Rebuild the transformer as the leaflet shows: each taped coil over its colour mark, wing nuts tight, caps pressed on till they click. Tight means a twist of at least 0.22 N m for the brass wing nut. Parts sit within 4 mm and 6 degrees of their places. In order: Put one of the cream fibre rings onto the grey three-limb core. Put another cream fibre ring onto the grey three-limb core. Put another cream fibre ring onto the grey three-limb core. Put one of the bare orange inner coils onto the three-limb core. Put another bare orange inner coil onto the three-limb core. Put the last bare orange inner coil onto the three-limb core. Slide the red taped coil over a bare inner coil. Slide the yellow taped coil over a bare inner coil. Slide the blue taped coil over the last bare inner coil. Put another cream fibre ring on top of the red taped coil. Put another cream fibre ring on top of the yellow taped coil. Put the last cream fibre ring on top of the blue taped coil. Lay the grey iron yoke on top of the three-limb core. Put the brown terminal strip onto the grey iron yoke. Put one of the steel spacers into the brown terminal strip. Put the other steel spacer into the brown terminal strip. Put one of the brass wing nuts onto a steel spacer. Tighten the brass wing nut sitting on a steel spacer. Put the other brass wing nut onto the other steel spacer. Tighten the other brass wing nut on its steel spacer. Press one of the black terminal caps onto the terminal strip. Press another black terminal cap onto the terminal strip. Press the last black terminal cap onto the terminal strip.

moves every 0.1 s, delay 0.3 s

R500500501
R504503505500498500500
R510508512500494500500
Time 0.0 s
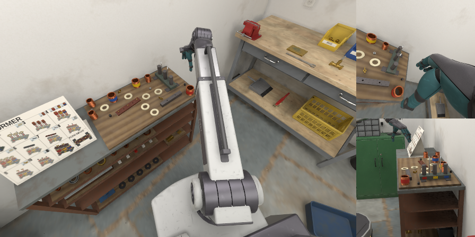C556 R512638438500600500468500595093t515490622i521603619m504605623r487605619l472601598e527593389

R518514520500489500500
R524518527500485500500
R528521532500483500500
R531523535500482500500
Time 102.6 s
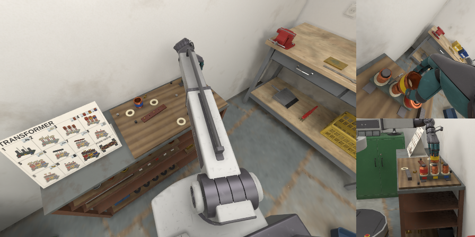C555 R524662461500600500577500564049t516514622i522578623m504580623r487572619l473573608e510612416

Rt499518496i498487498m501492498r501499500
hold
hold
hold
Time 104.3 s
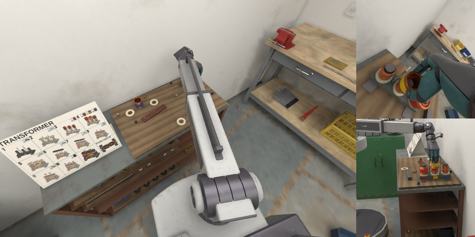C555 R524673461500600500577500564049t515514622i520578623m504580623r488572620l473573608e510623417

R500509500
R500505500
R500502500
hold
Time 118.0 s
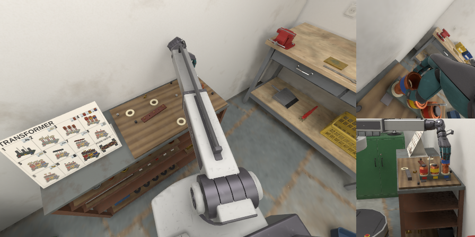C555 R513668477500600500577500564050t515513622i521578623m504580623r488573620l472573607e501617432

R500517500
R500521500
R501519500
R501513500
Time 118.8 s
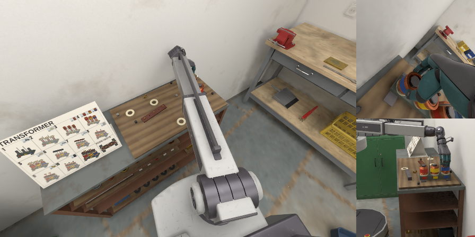C555 R514681477500600500577500564050t515513622i521578623m504580623r488573620l472573607e501628432

hold
R500499500
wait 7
R500500500t500512498i498492499m501494499r500499500
Rt500504500i499498500m500498500
R501501500t500499500i500501500m500501500r500501500
Rl500501500
Rt500499500i501501500m500501500r500502500l500502500
Rm500501500
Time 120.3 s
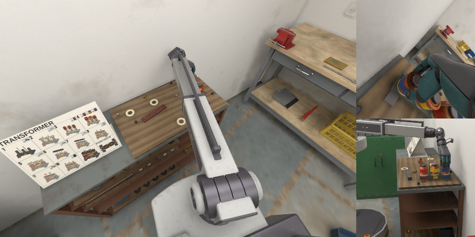C555 R514682477500600500577500564054t515512623i521579623m504581624r487573620l472573607e501629433

Rt499497500i500503500m500503500r500504500l500504500
Rt499494499i500508500m500506500r500509500l501506499
Rt500493499i500509500m500507500r500513500l500511498
Rt500497499m500505499r500511500l500511497
Ri499502500
Rt500502500l500505498
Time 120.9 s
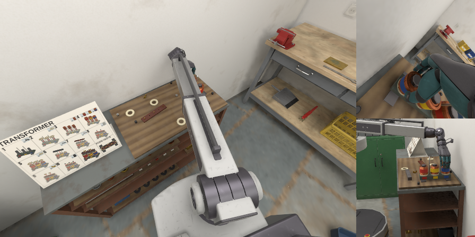C555 R514682477500600500577500564066t515506622i522587623m504587624r487582620l473581607e501629433

hold
R500499500
R500496500
R500487500
R499477500
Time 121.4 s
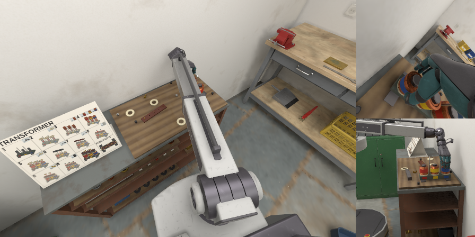C555 R514682477500600500577500564067t515507622i521589623m504589623r487589620l472590604e501629433

R495465496
R489456490500499500500
R476459478
R465469468500499500500
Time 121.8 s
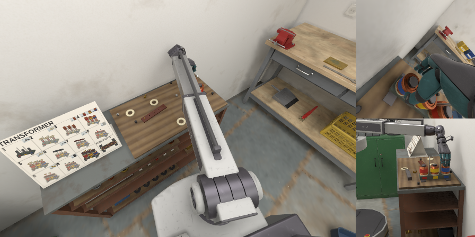C555 R513674477500600500577500564067t515507622i521589623m504589623r487589620l472590604e500620432

R458482462
R455495459
R453505459499499500500
R454513459
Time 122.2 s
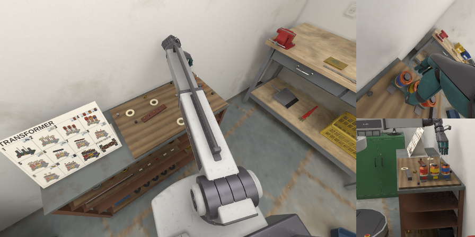C555 R501658465500600501576500565067t515507622i521589623m504589623r487589620l472590604e488608418

R455519460499499500500
R456525462
R459532464
R463537467499499500500
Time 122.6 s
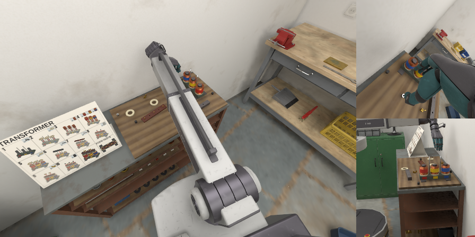C555 R481661446500600501575499566067t515507622i521589623m504589623r487589620l472590604e472612401

R468541472
R475543478
R483540485
R490535491500499501500
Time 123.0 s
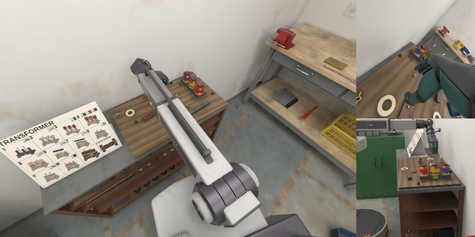C555 R464676430501600500574499567067t515507622i521589623m504589623r487589620l472590604e458626387

R496526496
R499517499
R500508500
R500502501
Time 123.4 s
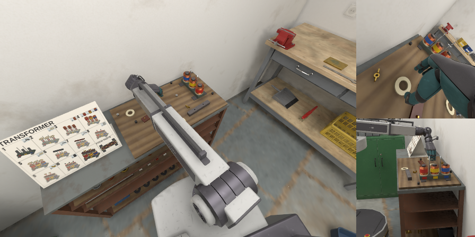C555 R457692424500600501574499568067t515507622i521589623m504589623r487589620l472590604e454639383

hold
hold
hold
hold
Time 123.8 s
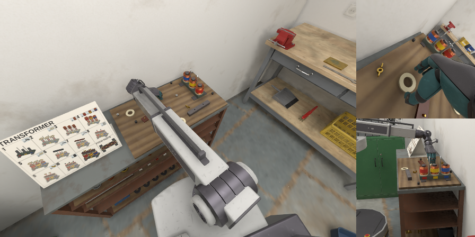C555 R457696424500600500574500568067t515507622i521589623m504589623r487589620l472590604e454641383

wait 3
R501500501
hold
hold
R501501501
R499507503
R497512505499500500500
R497512504
R499509502
R501506500
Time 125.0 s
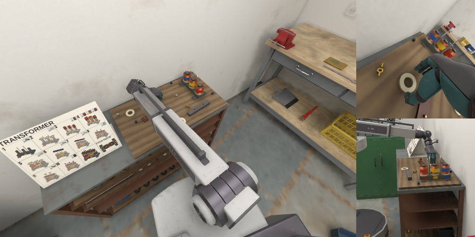C555 R456698425500600500574500568067t515507622i521589623m504589623r487589620l472590604e453643384

R501505500
hold
hold
hold
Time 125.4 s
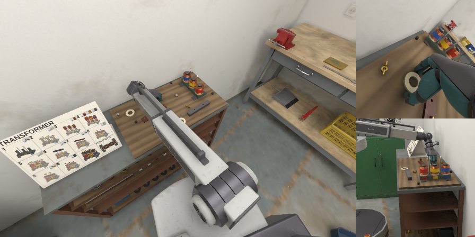C555 R456701425500600500574500568067t515507622i521589623m504589623r487589620l472590604e453646385

Rt500503500i500497500m500496500r500498500l500497501
Rt500506500i500493500m500493500r500495500l500494502
Rt500510500i500491500m500490500r500491500l500491503
Rt500511500i500495500m500494500r500490500l500491502
Ri500495500m500495500r500496500l500496501
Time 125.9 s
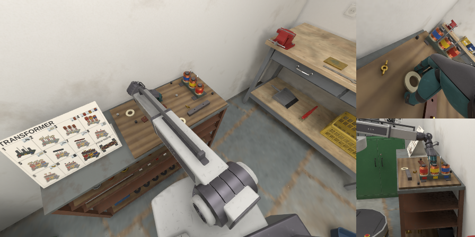C555 R456702425500600499574500568065t515507622i521587623m504587623r487588620l472588604e453646385

R501502501t500499500i500499500m501500500r500496500l500496501
Ri500498500m500499500r500497500
hold
Ri500499500
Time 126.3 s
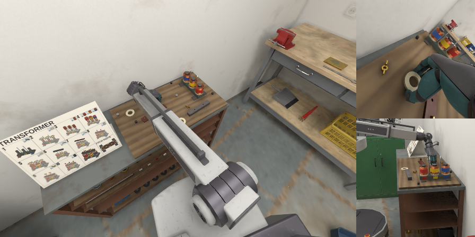C555 R456702425500600499574501568053t515512622i521580623m504581623r487579620l472579607e453646385

Rt500501500i500498500m500498500r500497500l500498500
hold
hold
hold
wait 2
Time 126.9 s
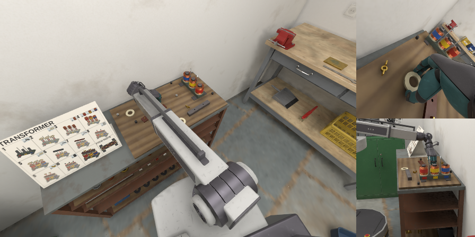C555 R456702425500600500574500568053t515512622i521580623m504580623r488573620l472575607e453646385

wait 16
R501493501
R504483502
R515476504
R527473506500501500500
R538471509
R546471511
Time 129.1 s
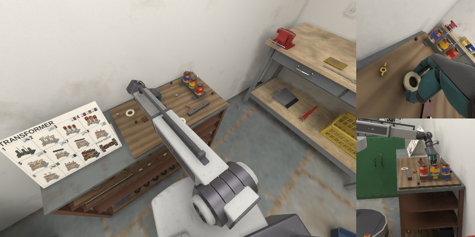C555 R457697426500600500574500568053t515511622i521579623m504580623r488573620l472575607e455640385

R550471512500501500500
R551472513
R551473513
R551474512
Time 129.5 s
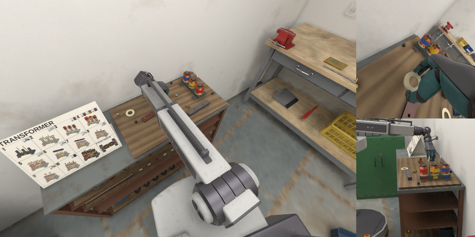C555 R475684430500600499574501567053t515511622i521579623m504580623r488573620l472575607e472629388

R551475512500501499500
R552476512
R553477513
R553478513501501499500
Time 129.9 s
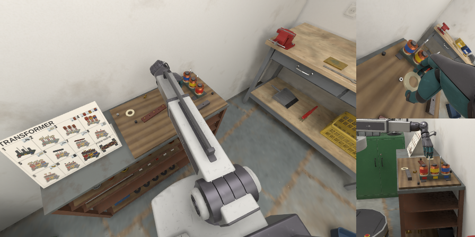C555 R500670436499600499575501566053t515511622i521579623m504580623r488573620l472575607e491619393

R552480513
R549484512500501500500
R538499509500501500500
R525515506
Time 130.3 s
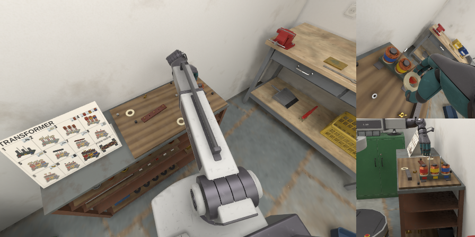C555 R520661442500600500576500566053t515511622i521579623m504580623r488573620l472575607e510611398

R511526503
R503529501
R500524500
R499517501
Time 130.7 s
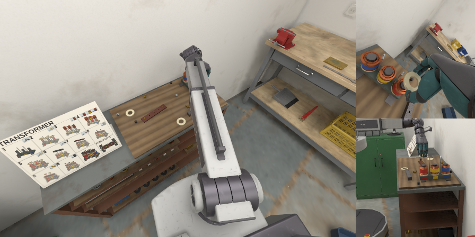C555 R535663445499600500576501565053t515511622i521579623m504580623r488573620l472575607e520614401

R499509501
hold
R500500500
hold
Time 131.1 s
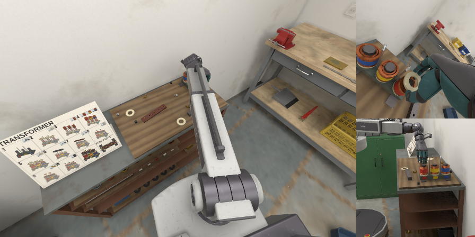C555 R535673446500600500576500565053t515511622i521579623m504580623r488573620l472575607e520621400

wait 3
R500501501
R501503501
R501505501
R501505501
R500504501
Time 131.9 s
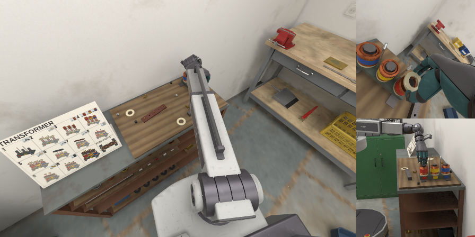C555 R535673446500600500576500565053t515511622i521579623m504580623r488573620l472575607e520622400

R500504501
R500505501
R500505501
R500505500
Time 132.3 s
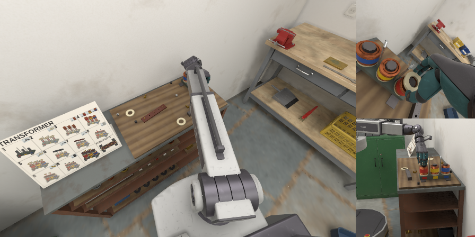C555 R535675446500600500576500565053t515511622i521579623m504580623r488573620l472575607e520623401

R500505500
R500504501
R500502501
hold
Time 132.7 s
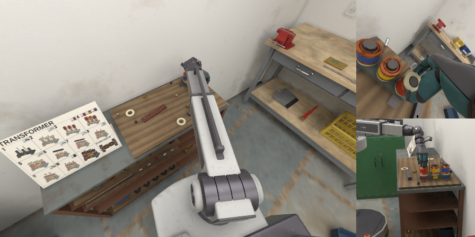C555 R535677446500600500576500565053t515511622i521579623m504580623r488573620l472575607e520625401

hold
Ri500499500m500499500
Rt499500500i500499500m500499500
R501499501t500499500i500501500m500501500r500501500l500501500
R501497500
R500490500500501500500t500499500i500502500m500502500r500502500l500502500
R498483497500503500500t500498500i500504500m500504500r500504500l500503500
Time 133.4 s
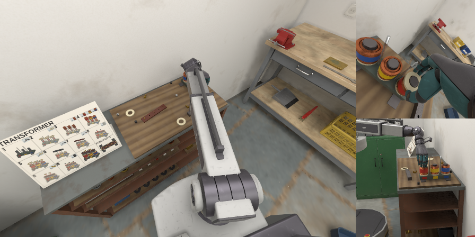C555 R535678446500600500576500565054t514511622i521579623m504580623r488573620l472575607e520625401

R491487483500508500500t500494500i500508500m500508500r500510500l500507499
R482495467500513500500t500496500r500512500l500509498
R476504456500514500500m500504500r500511499l500508498
R474512450499512500500t501501500l500507498
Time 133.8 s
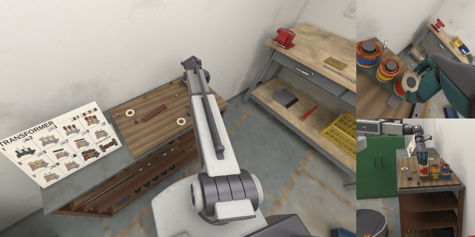C555 R534673444500600500579500562059t514509622i521583623m504583623r487577620l472578607e517621398

R473517448499511500500
R472519448499510500500
R473521448499509500500
R474522449499510500500
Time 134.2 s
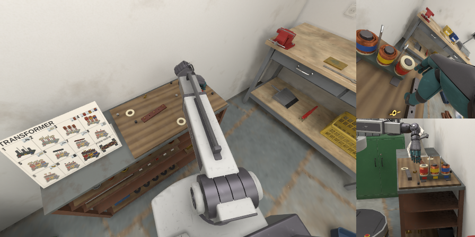C555 R524676424500600501589500545067t515506622i521588623m504589623r487589619l472588605e506624381

R475523453499510501500
R477523457498510501500
R481521464498510500500
R485519472499509500500
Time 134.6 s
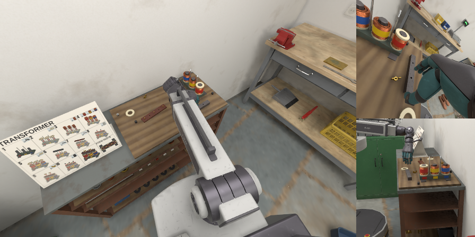C555 R513685401501600501595499531067t515507622i521588623m504589623r487589619l472589604e496632364

R491516482499508501500
R495512491499507501500
R498506497
R500502500499501500500
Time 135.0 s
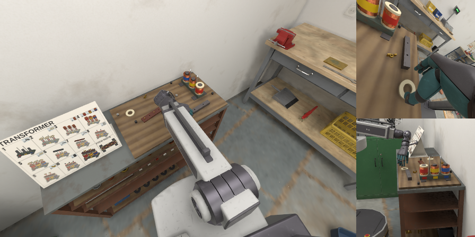C555 R506693386501600501598499518067t515507622i521588623m504589623r487589619l472589604e490638356

hold
hold
hold
hold
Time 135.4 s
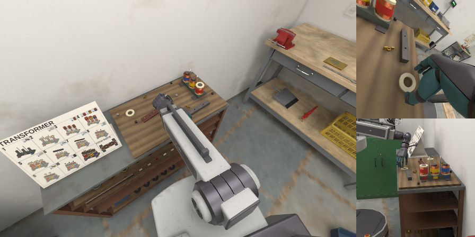C555 R505696384501600500599499513067t515507622i521588623m504589623r487589619l472589604e489639356

hold
R500506504
R500512507499500501500
R500513505
R500510503
R500507501
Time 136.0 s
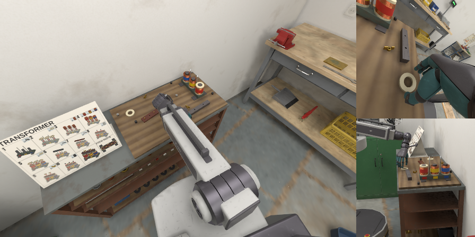C555 R505697385500600500599500513067t515507622i521588623m504589623r487589619l472589604e489641358

R500505501
hold
hold
Rt500501500i500499500m500498500r500497500l500499500
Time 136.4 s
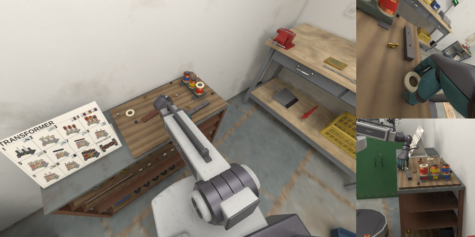C555 R505701386500600499599500513067t515507622i521588623m504589623r487589619l472589604e489644358

Rt500505500i500495500m500495500r500493500l500496501
Rt500508500i500492500m500491500r500490500l500493502
Rt500511500i500490500m500488500r500494500
Rt500510500i500495500m500495500r500495500l500494502
Ri500495500m500495500r500496500l500498501
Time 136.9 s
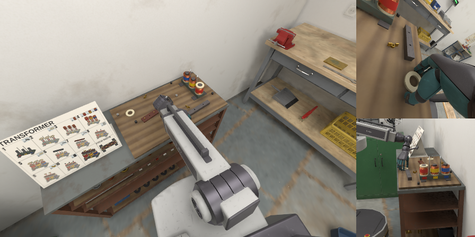C555 R504701386500600499599500513061t515509622i521584623m504586623r487583619l472586605e489644358

Rt500498500i500499500m500499500r500495500l500498501
Rl500496501
Rt500498500
Rt500501500i500497500m500498500r500497500l500495501
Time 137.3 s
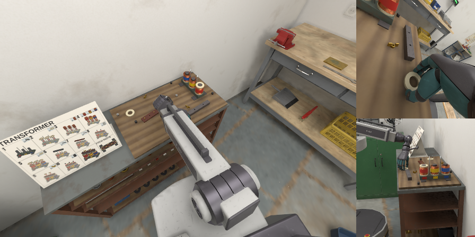C555 R504701386500600499599501513052t515513622i521580623m504581623r487578619l472581607e489644358

hold
hold
hold
hold
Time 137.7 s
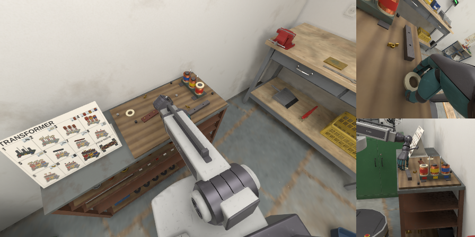C555 R504701386500600499599500513053t515512622i521579623m504580623r488574619l472576607e489644358

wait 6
R500493501
R501483502500499500500
R503472508500495500500t500502500m500498500
R505465516500492500500
R508462528500491500500
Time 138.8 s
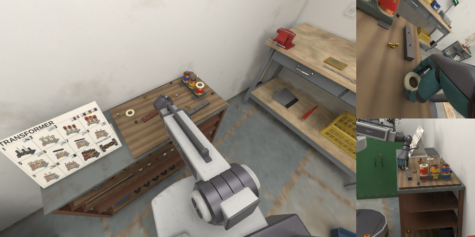C555 R504699386500600499599500513052t515512622i521578623m504580623r488573619l472575608e489641358

R511461538500491500500
R513465545501491499500
R514469549501491499500
R515472551500492500500
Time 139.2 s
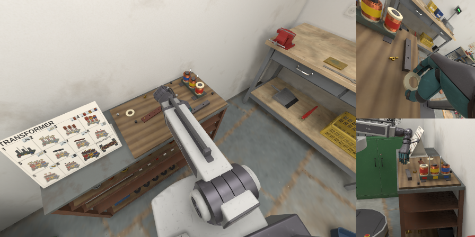C555 R507683395499600499597501524052t515512623i521578623m504579623r488573619l472575608e493627365

R516474553500492500500
R516477554501492500500
R515479554501492500500
R515482555501492500500
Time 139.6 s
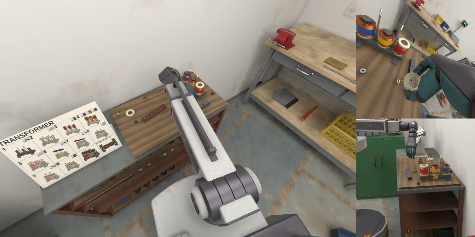C555 R513670416500600498593501537052t515512623i521578623m504579623r488573619l472575608e498617383

R516484556501491500500
R516487556501490499500
R515491553502489499500
R512505539502489500500
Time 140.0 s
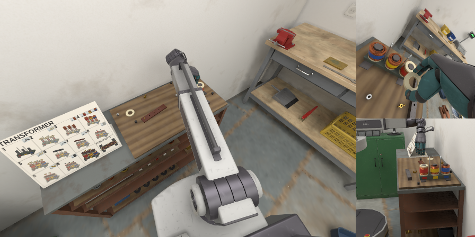C555 R518661440499600498588501548052t515512623i521578623m504579623r488573619l472575608e504610403

R507519523501490500500
R503528511501494500500
R501531504
R500525501
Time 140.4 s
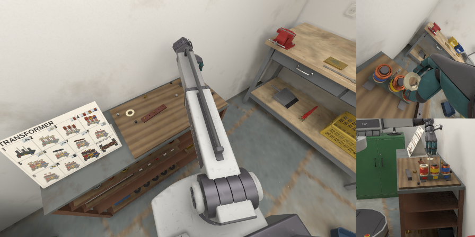C555 R524660459500600499579501561052t515512623i521578623m504579623r488573619l472575608e510611416

R500517500
R500508500
R500503500
Rt500503499i500497500m500497499r500504500l500503499
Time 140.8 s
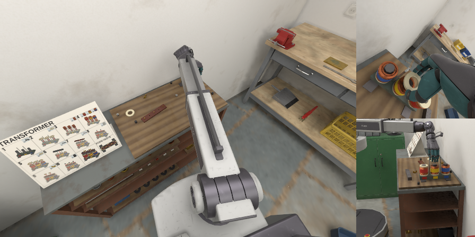C555 R524672461500600500577500564052t515512623i521578623m504579623r488573619l472575608e510621417

hold
Rt500505500i500499500m500499500
Rt500503500i500499500
hold
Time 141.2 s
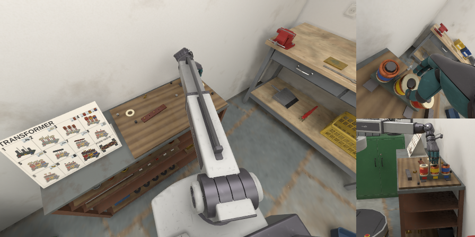C555 R524673461500600500577500564047t515515622i521576623m504577623r487575619l472576607e510621416

Ri500501500
Rt499501500
hold
hold
hold
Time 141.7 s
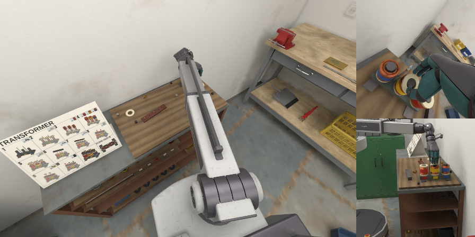C555 R524673461500600500577500564042t515519622i521576623m504577623r487577619l472578607e510621416

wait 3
R503501498t500498500i500503500m500502500r500502500l500503499
R506501495t500494500i500506500m500506500r500506500l500506499
R508502493t500491500i500509500m500509500r500509500l500508498
R508502493t500489500i500510500m500511500r500511500l501508498
R507505495t500491500i500509500r500509500l500508498
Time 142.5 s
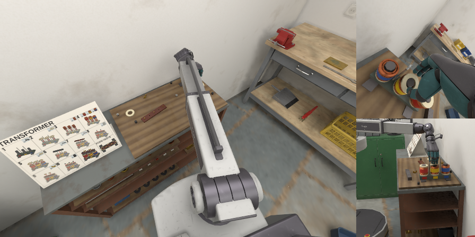C555 R525673460500600500577500564046t515517622i521578623m504579623r487579619l472580607e511622415

R505508497
R503509500
R502508502
R502506503
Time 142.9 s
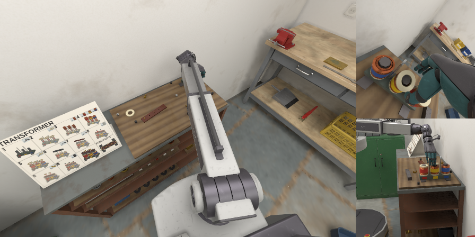C555 R528676458500600500577500564068t515506622i521589623m504589623r487590619l472590604e514624413

R501502504
R501500504
R502500504
hold
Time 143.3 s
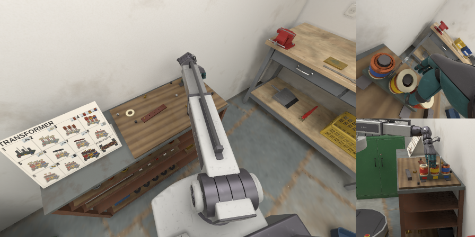C555 R529678459500600500577500564070t515505622i521590623m504589623r487591619l472591604e514626414

hold
hold
hold
hold
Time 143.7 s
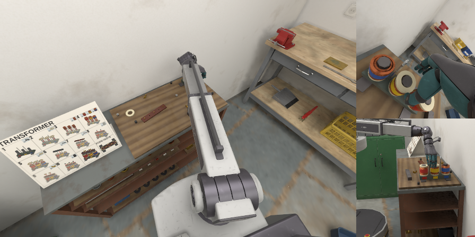C555 R529678459500600500577500564070t515505622i521590623m504589623r487591619l472591604e515626415

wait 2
R499488500500499500500t500501500i500499500r500498500l500499500
R497475499500497500500t501506500i500497500m500498500
R487466493500489500500t500501500i500499500m500499500
R474464487500482500500l501499501
R461471481500481500500t500498500l501498501
R452482477500483500500
